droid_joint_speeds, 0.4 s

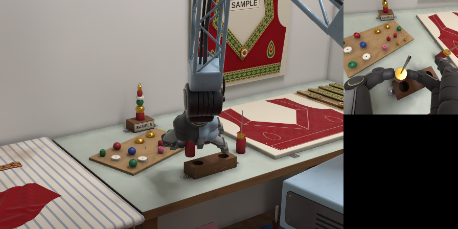R joints -8 50 -12 117 35 -29 84, 777 -138 79, 58 -40 -71, -50 -86 8, 23, tips 0 -26 158, 30 95 176, 0 21 160, -30 95 176. Torso joints 577. Camera -307 873 696, 71 -62 -34, -66 -76 0

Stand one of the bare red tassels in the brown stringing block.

[0.02, -0.01, 0.02, 0.06, -0.04, -0.05, 0.03, 0.94, 0.000, 0.000, 0.000, 0.000, 0.000, 0.000, 0.000, 0.000, 0.000, 0.000, 0.000, 0.000, 0.000]
